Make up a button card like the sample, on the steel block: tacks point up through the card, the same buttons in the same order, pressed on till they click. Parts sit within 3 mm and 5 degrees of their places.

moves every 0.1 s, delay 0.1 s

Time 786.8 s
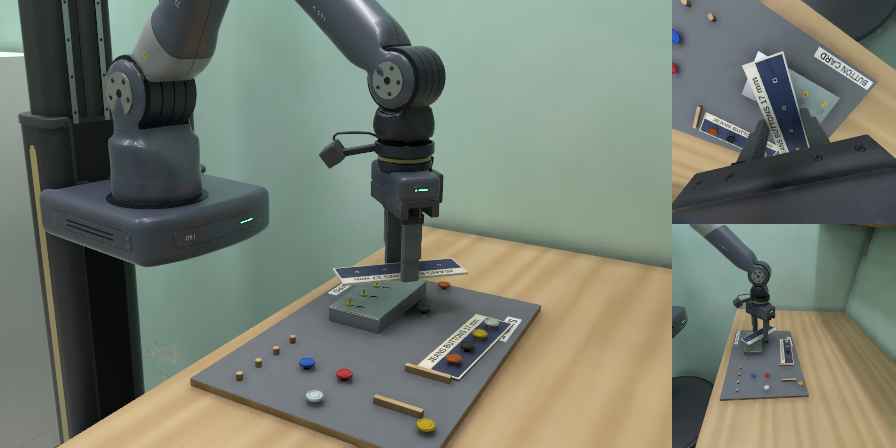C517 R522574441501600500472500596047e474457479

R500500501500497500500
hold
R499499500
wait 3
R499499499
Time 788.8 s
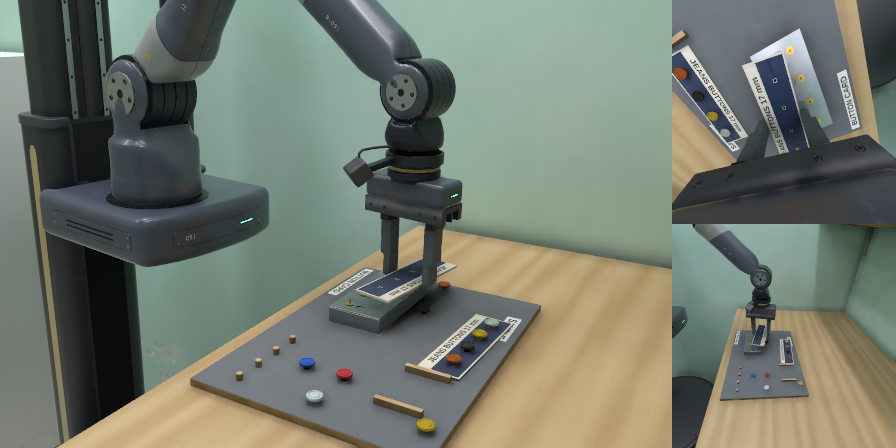C517 R525578445500600501421500562047e477459480

R500501501500493500500
R500500501500496500500
R500500501500498500500
hold
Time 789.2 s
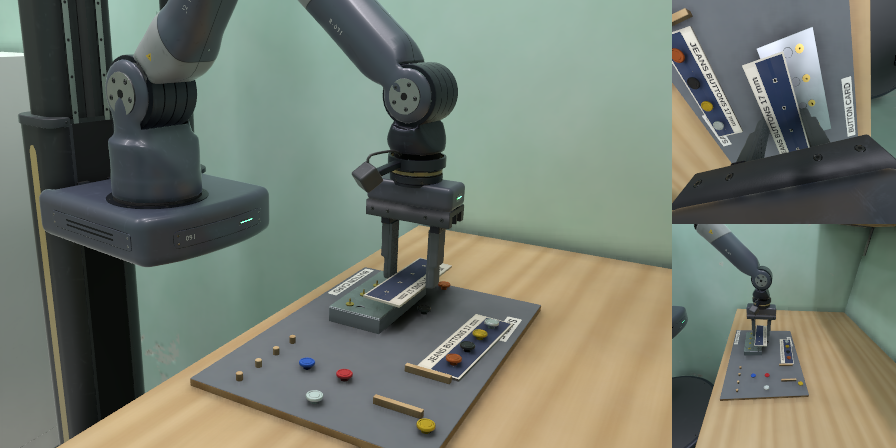C517 R525579445500600501415499553047e478460480

R499499500
hold
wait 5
R490500500
R481500499
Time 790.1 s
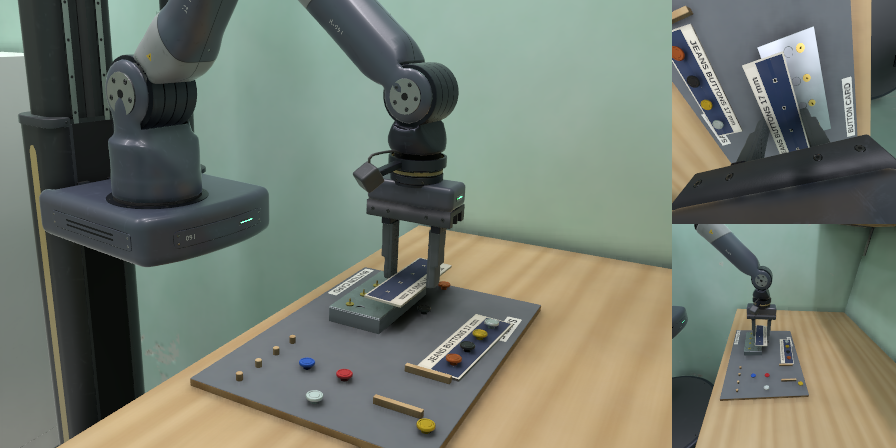C517 R525579445500600501415499552047e478460480

R477500499499500499500
R478501499
R483500500
R488500500500501500500
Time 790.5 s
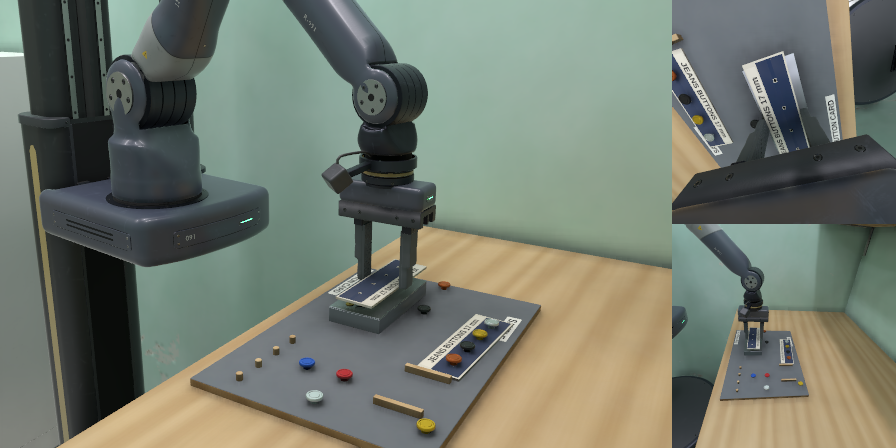C517 R516579445500600500415500552047e474457480

hold
R497500500
R499500500
hold
hold
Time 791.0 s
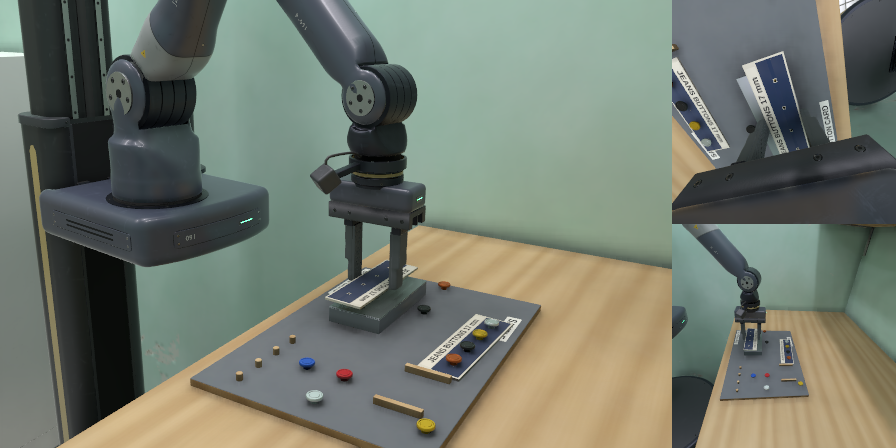C517 R514579445500600500415500553047e472456480

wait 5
R500500500499500499500
R500501501
R500502501
R499503500
